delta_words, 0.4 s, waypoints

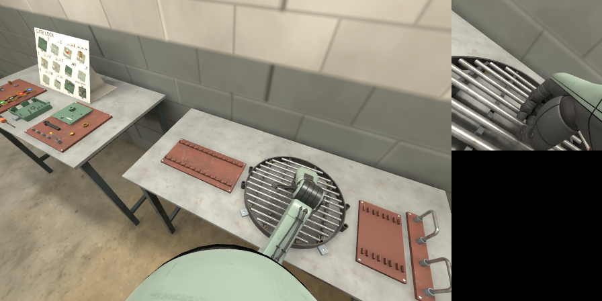R 300 726 428, 6 99 13, 48 -14 87, 6, tips 19 42 148, 31 66 149, 8 67 149, -14 52 67. Head -3 49. Camera 774, 0 75 66, 100 0 0

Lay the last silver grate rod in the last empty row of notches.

R up 3 open 2t500499500i500501500m500501500r500500500
